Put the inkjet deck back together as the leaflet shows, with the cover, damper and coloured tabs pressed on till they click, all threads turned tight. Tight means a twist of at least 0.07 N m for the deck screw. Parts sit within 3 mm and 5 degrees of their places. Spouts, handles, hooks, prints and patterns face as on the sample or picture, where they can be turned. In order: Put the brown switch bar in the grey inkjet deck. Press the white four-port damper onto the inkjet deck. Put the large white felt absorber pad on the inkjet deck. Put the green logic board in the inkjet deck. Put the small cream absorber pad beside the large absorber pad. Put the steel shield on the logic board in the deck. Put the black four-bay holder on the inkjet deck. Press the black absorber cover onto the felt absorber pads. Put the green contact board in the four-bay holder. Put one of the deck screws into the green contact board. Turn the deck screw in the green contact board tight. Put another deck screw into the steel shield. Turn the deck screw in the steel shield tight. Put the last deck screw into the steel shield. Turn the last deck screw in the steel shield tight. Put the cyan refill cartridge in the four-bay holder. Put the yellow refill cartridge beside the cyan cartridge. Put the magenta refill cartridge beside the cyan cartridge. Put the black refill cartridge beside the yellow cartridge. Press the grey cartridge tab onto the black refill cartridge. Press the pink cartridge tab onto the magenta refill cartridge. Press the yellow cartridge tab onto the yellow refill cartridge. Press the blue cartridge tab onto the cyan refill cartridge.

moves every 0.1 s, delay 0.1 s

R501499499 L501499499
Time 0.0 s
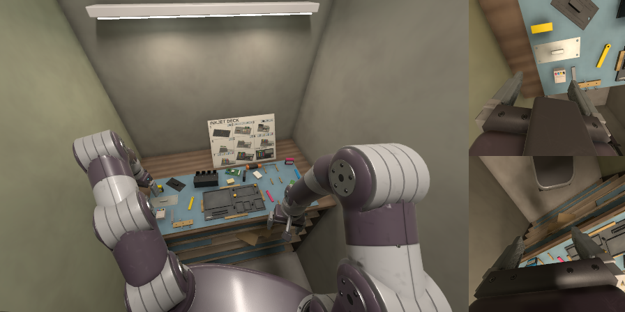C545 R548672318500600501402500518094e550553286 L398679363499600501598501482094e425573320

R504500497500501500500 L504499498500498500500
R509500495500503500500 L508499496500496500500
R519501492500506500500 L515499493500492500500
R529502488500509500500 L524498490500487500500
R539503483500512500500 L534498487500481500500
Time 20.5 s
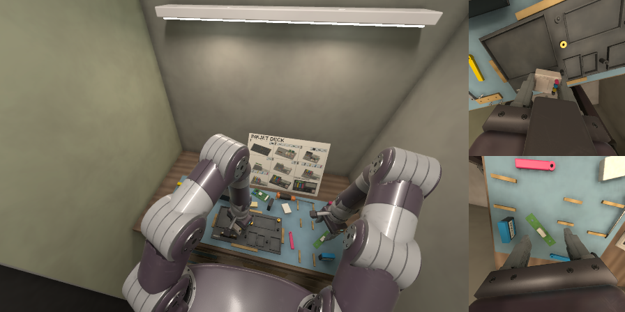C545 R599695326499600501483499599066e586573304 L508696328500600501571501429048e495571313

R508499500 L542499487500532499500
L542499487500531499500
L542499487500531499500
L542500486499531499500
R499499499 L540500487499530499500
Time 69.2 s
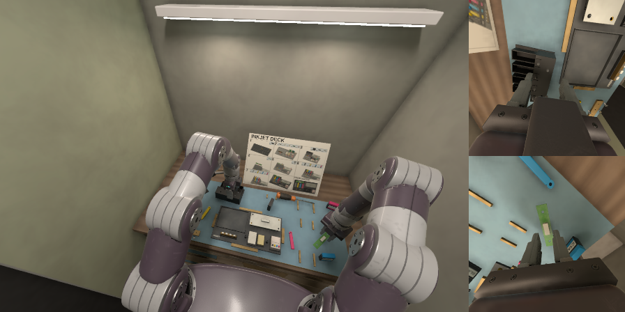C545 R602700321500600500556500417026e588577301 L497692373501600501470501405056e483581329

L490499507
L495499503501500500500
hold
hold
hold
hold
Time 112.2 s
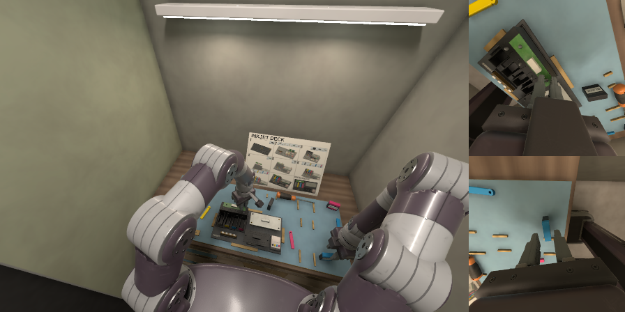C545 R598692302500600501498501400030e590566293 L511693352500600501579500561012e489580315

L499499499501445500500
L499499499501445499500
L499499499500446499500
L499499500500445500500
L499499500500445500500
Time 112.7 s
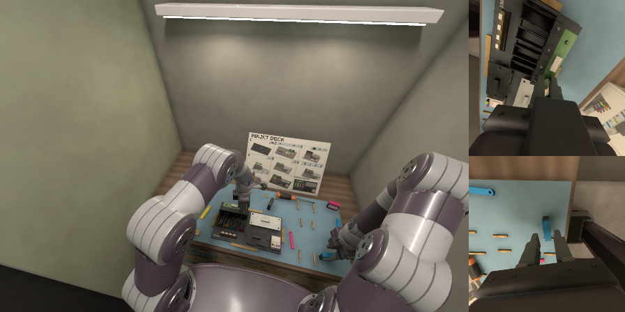C545 R598692302500600501498501400030e590566293 L511692352500600501489499599012e489580315

L499500499501448500500
L499503499501466500500
L499505499500487500500
L499504499
hold
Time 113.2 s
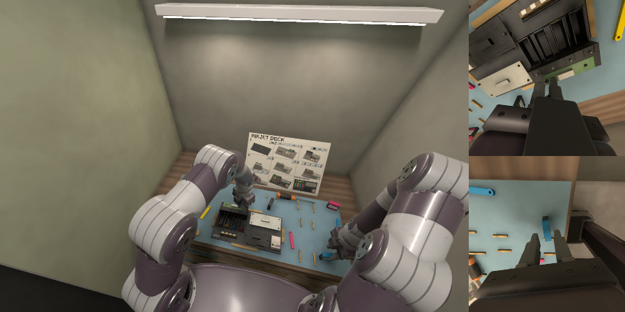C545 R598692302500600501498501400030e590566293 L511694352500600501433499574012e490581316

hold
L498499499501500500488
hold
hold
hold
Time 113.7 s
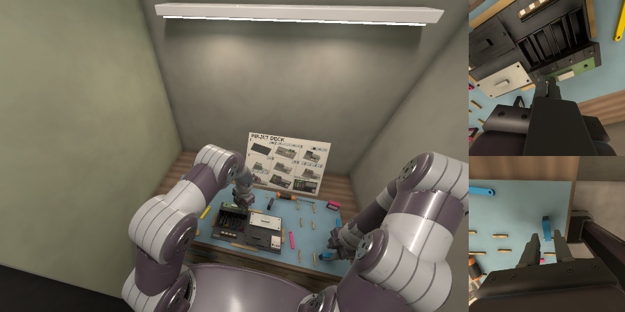C545 R598692302500600501498501400030e590566293 L511694352500600502433498575007e490581316

L499499499500502500500
L499500499499520500500
L499500499499542500500
L499500500500553500500
L499500500500555500500
L499500499499555500500
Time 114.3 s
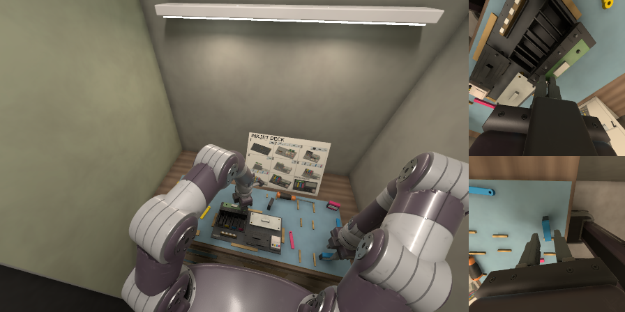C545 R598692302500600501498501400030e590566293 L511694352499600501478499598007e490581316

L499500499499555500500
L499500499500555500500
L499500499500555500500
Re500500501 L499500499499555500500e499503499
L499500499499554500500
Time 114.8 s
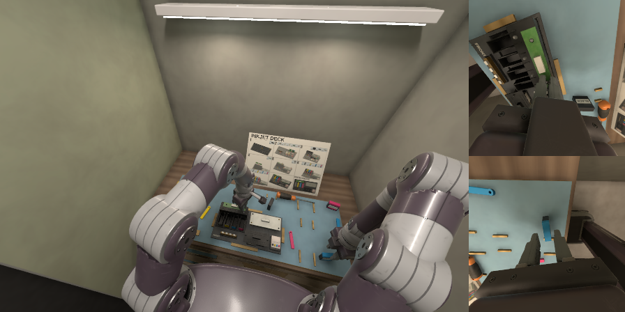C545 R598692302500600501498501400030e590566293 L511694352500600502573499569007e490581316

L499500499500555500500
L499500499500555500500
L499500499500555501500
L499500499500555501500
L499500499500555500500
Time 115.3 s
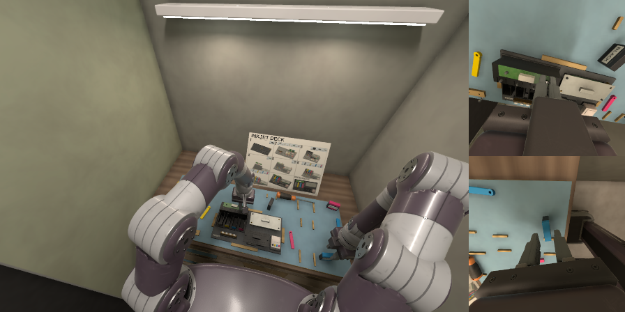C545 R598692302500600501498501400030e590566293 L511694352500600501597500474007e490581316

L499500499500556500500
L499500499500555500500
L499500500500555501500
L499500500500555501500
L499500499500554500500
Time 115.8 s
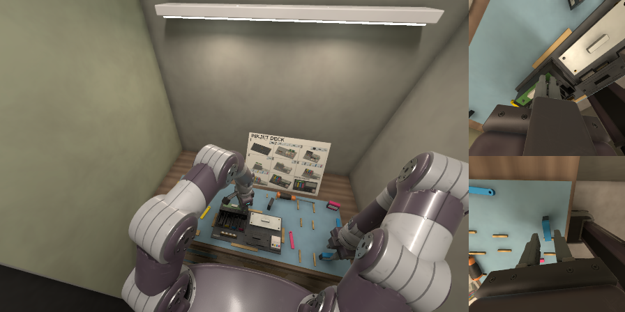C545 R598692302500600501498501400030e590566293 L511694352500600501527501404007e490581316

L499500499500554500500
L499500499500555500500
L499500499500555500500
L499500499500555500500
L499500499500555500500
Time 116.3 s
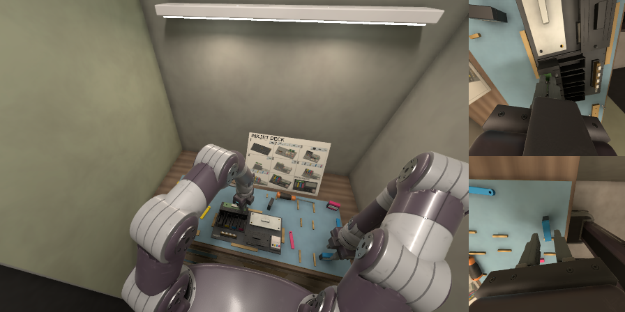C545 R598692302500600501498501400030e590566293 L511694352500600501432500427007e490581316

L499500500500555500500
L499500500500555500500
L499500500500552500500
L499500500500534499500
L499500499500513499500
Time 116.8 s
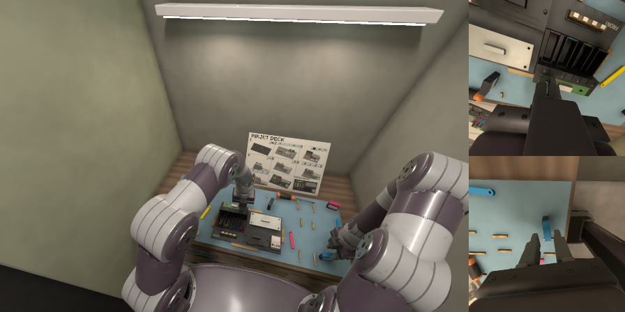C545 R598692302500600501498501400030e590566293 L511694352499600501402499519007e490581316

hold
hold
L499500499500500500510
L499500499500500500505
hold
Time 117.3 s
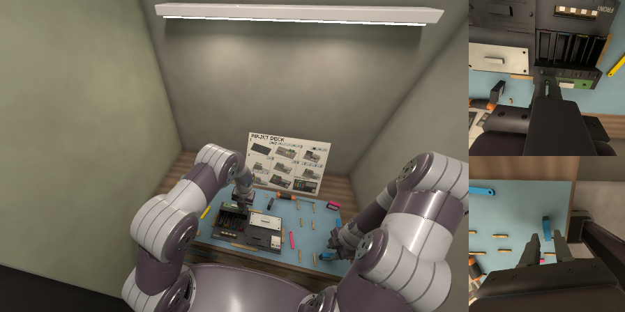C545 R598692302500600501498501400030e590566293 L511695352500600501405500531017e490581316

hold
L499497500
L499493500
L499492499500489500500
L499495499500468500500
